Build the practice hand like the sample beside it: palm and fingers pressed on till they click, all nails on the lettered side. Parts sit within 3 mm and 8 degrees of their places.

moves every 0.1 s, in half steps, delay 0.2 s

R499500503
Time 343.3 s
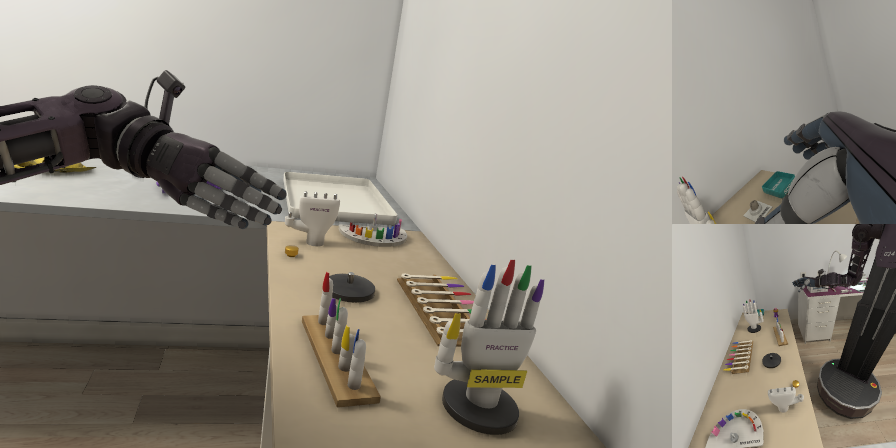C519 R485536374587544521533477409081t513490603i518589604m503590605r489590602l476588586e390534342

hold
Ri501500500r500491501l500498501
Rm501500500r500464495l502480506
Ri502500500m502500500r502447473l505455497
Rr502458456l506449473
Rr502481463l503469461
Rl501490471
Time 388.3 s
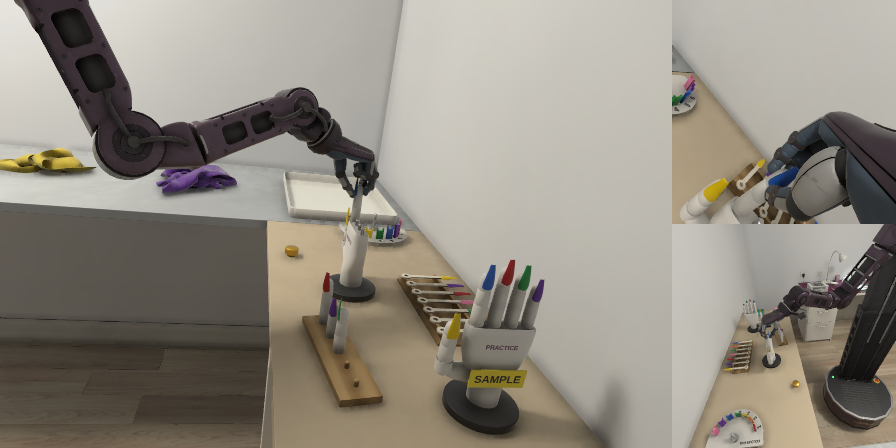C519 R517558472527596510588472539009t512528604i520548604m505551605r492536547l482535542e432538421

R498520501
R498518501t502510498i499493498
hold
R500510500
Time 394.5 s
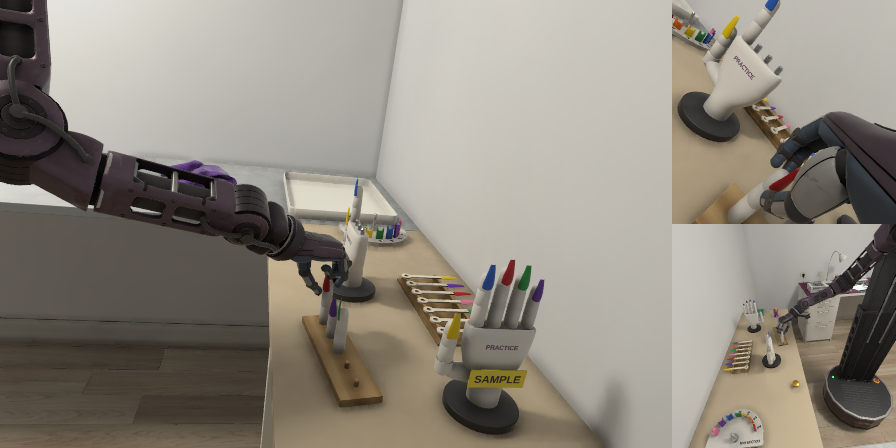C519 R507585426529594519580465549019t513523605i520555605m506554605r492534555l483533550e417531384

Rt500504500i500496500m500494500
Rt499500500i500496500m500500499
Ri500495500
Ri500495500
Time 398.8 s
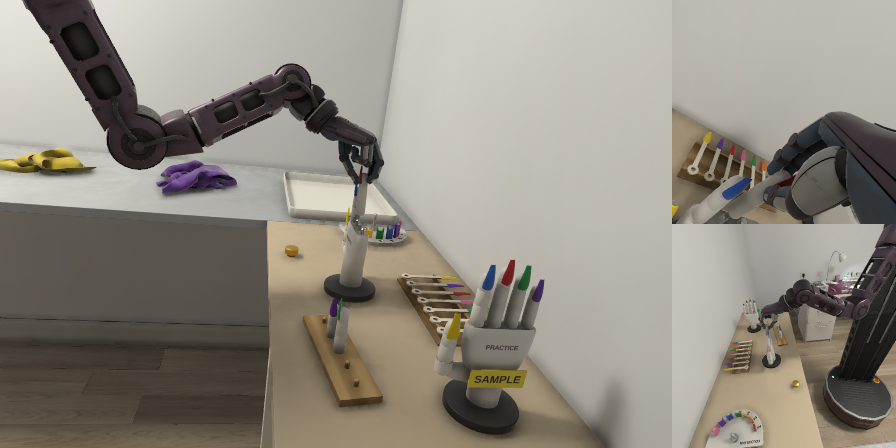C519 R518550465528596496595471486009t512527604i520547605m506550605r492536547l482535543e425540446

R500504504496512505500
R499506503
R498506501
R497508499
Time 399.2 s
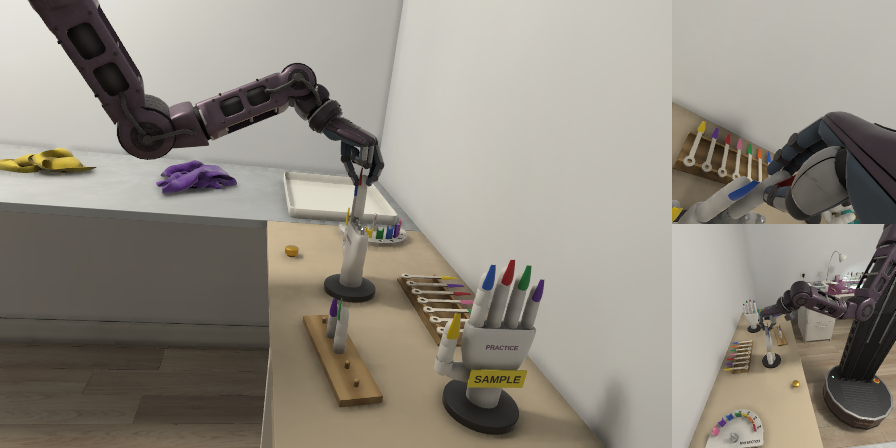C519 R519551466523597490594475478009t512527604i520547605m506550605r492536547l482535543e425537454

R497508499
R497506499500502500500
R497506499
R498508501i499497499m499494497
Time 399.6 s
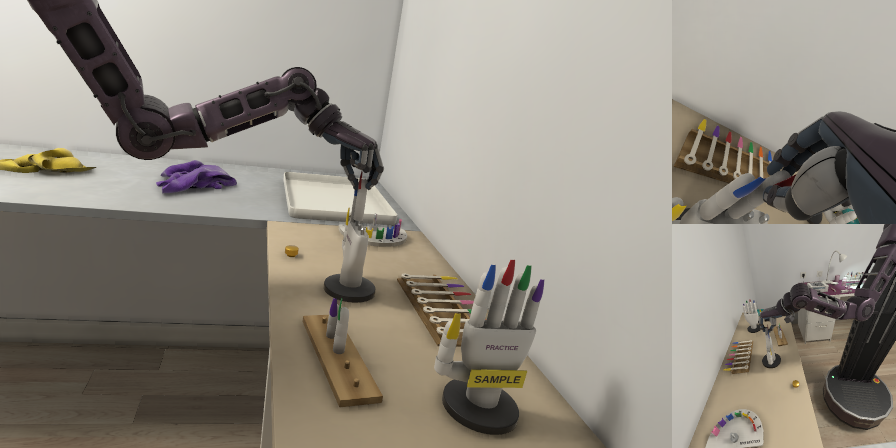C519 R519553466523597490594475478009t512527604i520547605m506550605r492536547l482535543e425537454

R498508501
R497506499
R499504498
hold
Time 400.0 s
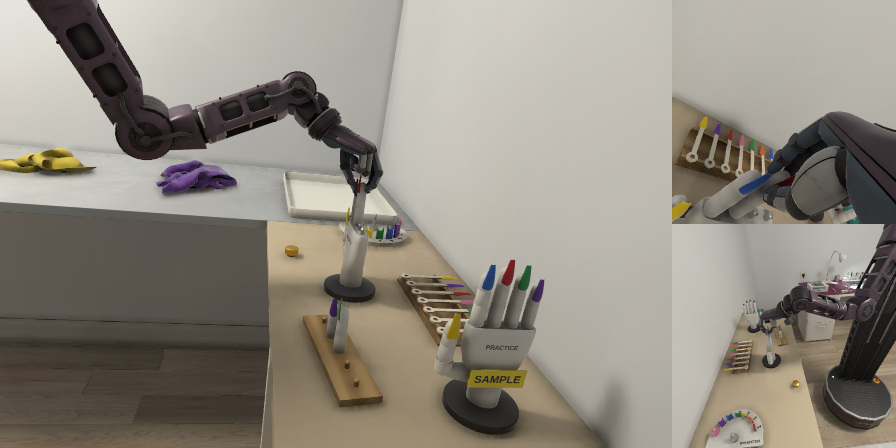C519 R519555466523597490594475477009t513527604i520547605m505550605r492536547l482535543e425537454

hold
hold
R497498499500494500500
R497498499500490500500
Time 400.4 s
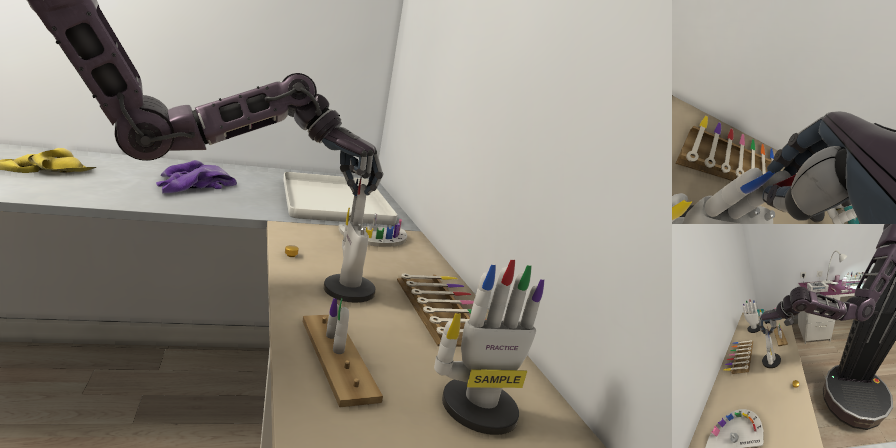C519 R519555466523597490594475477009t513527604i520547605m505550605r492536547l482535543e425537454

R497502499499492498500
R497506499
R497510499
R498512501
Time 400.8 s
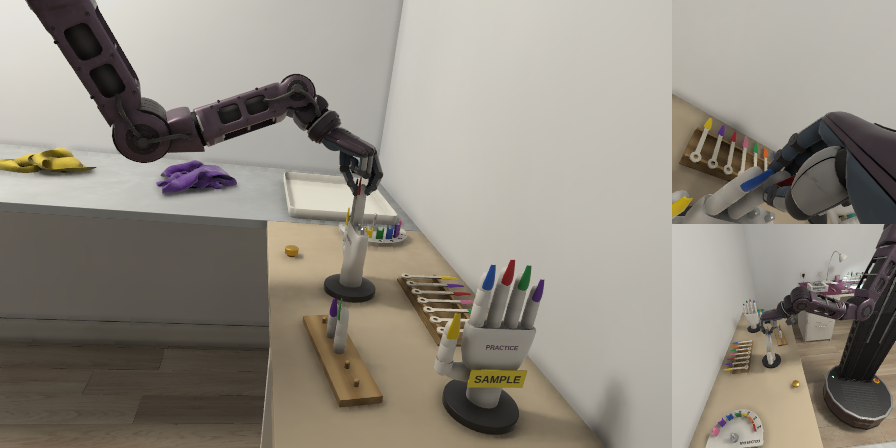C519 R519556466524597491595474482009t513527604i520547605m505550605r492536547l482535543e424538452

R498514501501500502500t499510497i499495498
R498516501t499511497m500493497
R499520498i499494498
R499520498t500511497
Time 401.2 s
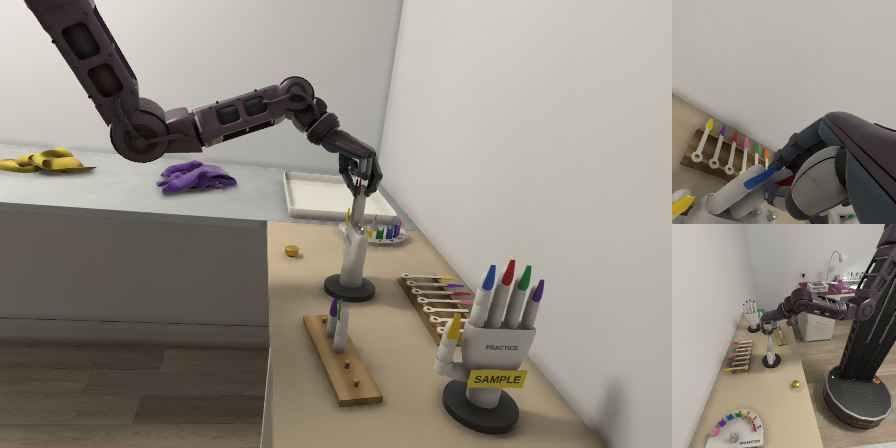C519 R519557466524597491595474482008t512528604i520547605m505550605r492536547l482535543e424538452

R499518498
hold
R500508500
R500502500
R499496498
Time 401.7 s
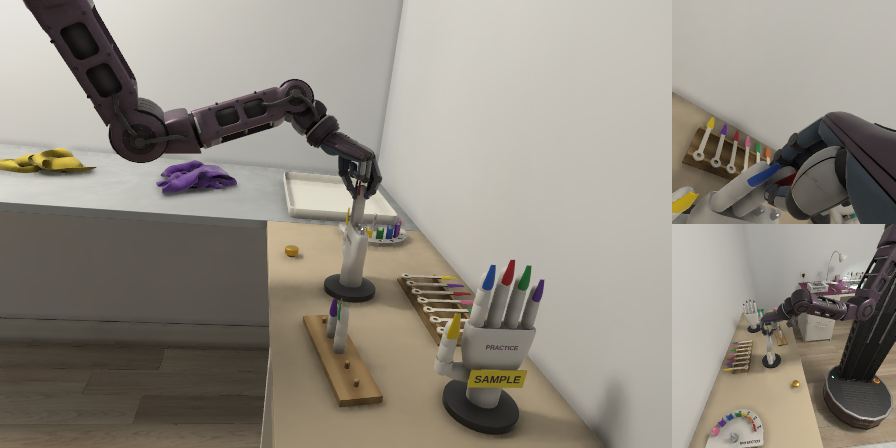C519 R519558466525597491595474482008t512529604i520547605m505550605r492536547l482535543e424538452

R499490498
hold
hold
hold
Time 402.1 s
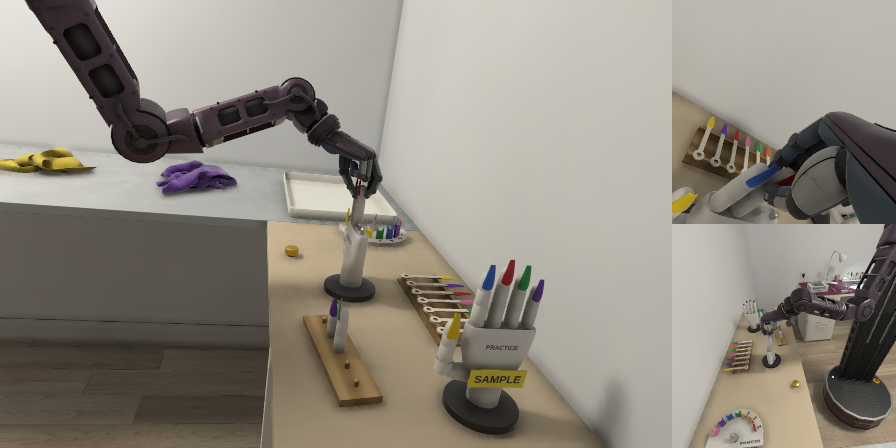C519 R519557466523597491595475482008t512528604i520547605m505550605r492536547l482535543e424538452

R497492499499494498500
R497492499499486498500
R496494498500482500500
R496494498502482499500
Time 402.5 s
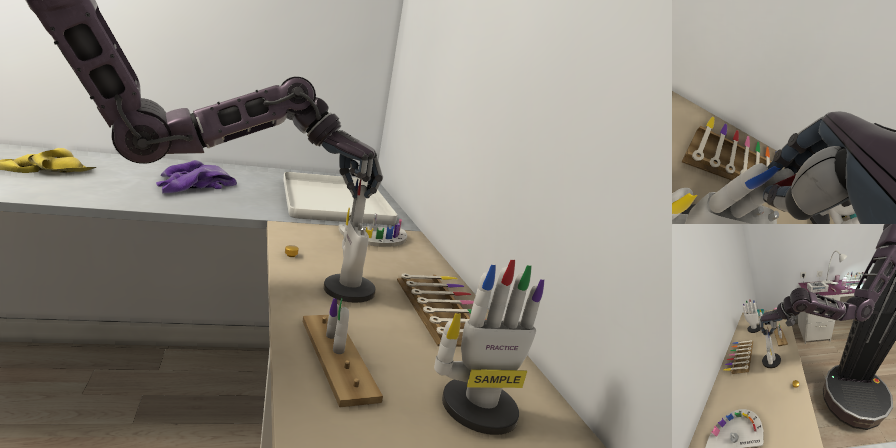C519 R519557466524597491595475483009t512527604i520547605m505550605r492536547l482535543e424538452

R496494498502484499500
R496494498499486498500
Rt498512496
R497494499500496500500
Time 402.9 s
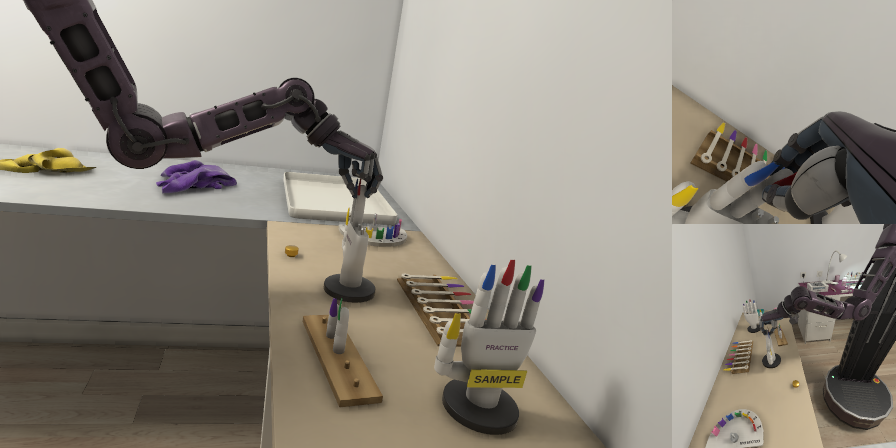C519 R519557466525597495597475495009t513527604i520547605m505549605r492536547l482535543e424540447

hold
hold
R497492499t498509497i499496498m500495497
Rt499503499i500499499m500498499
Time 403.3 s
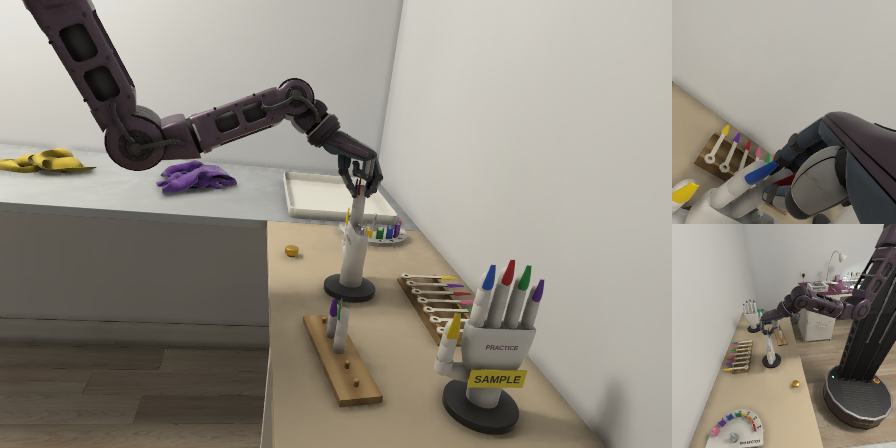C519 R519557466525597495597475499009t513527604i520547605m505549605r492536547l482535543e424540446

R497490499t500499500i500501500m500501500
R496486498t500497500i500504500m500503500
R496478498t500496500i500505500m500505500
R497468499t500490499i501514500m500511500r500499504l500499503
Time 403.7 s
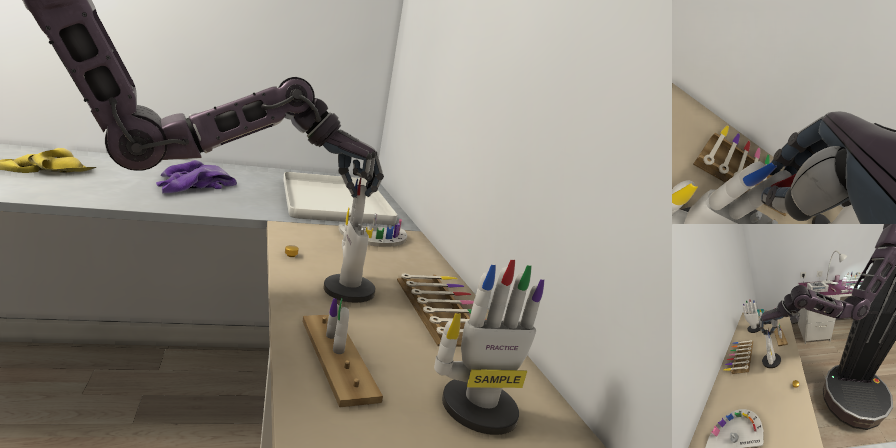C519 R519556466525597495597475499011t513525605i520547605m505550605r492536547l482535543e424540446

R498452497t500493500i500512501r500499503
R496446486t500496500i500507500m501506500r500498505l501498505e509490518
R492466453501500497500r500500503l500500503e494500506
R489498420t500501500r500501503l500500502e482516471
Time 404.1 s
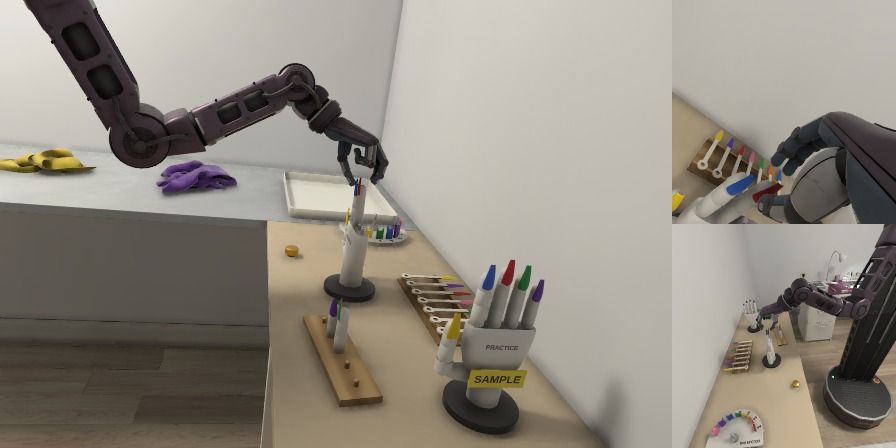C519 R519549466525597495597475499030t513518604i520559605m505560605r492535549l482534545e426539447

R488524400501498494500r500500502l500500501
R489536394501498494500l500500501
R488542397501498494500l500500501e469522411
R488546400503498493500r500500501e467516408
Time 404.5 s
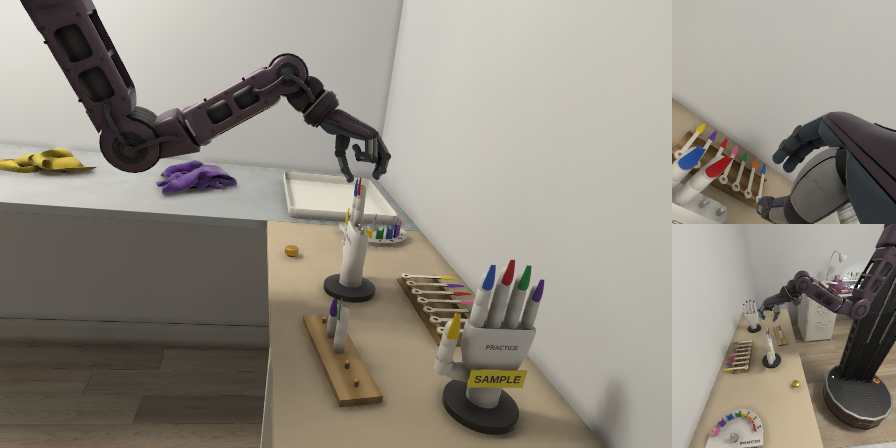C519 R517547452527596496596473500031t513517604i520561605m506561605r492535553l482534548e423541442

R489550401503498493500r500500501
R489552401503498493500
R487552407501498494500r500499501
R490550415501498494500
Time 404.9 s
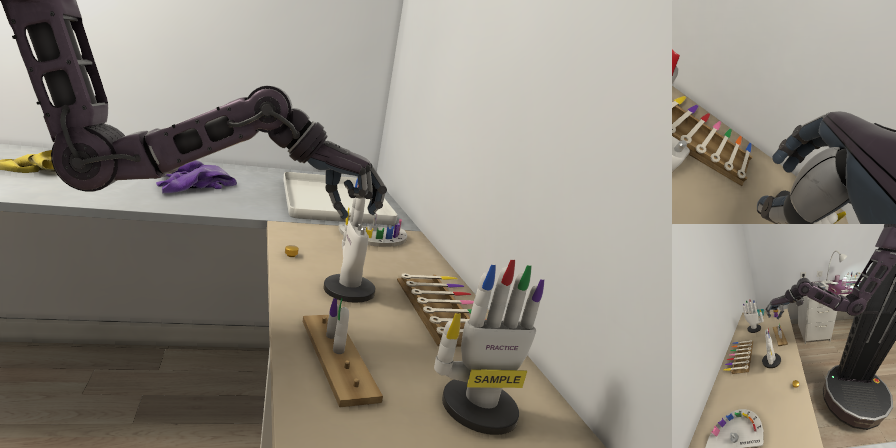C519 R515557430532595499595468501031t513518604i520561605m506561605r492535554l481534549e416545424

R491548428
R492546444501500497500l501499501
R494540464
R496534482499498498500
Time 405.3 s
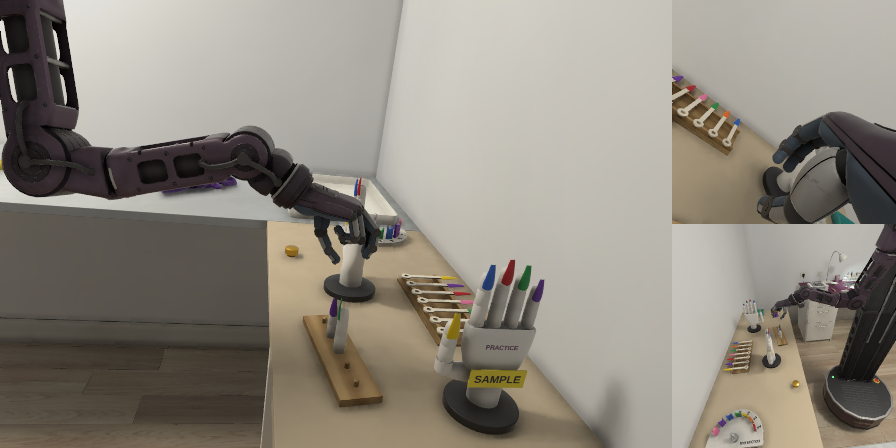C519 R513567412535594500594465502031t513518604i520561605m506561605r492534555l482534549e410544410

R497520495
hold
hold
hold
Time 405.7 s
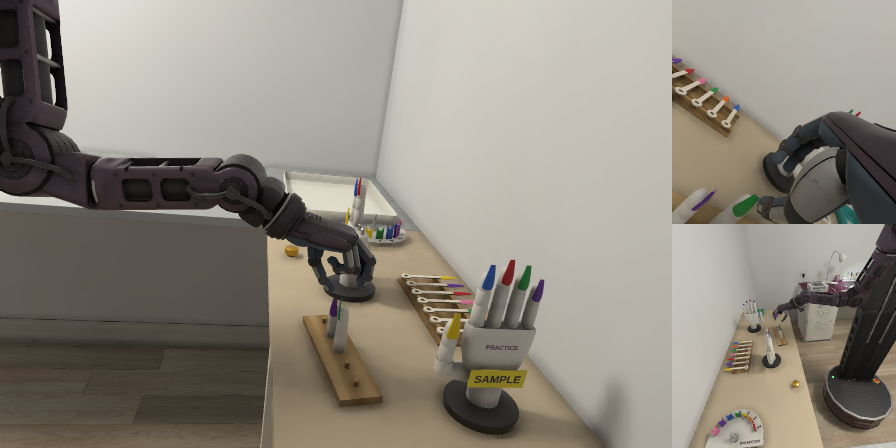C519 R512574407536593501593464502031t513518604i520561605m506561605r492534556l482533550e408543406

hold
hold
R499498506
hold
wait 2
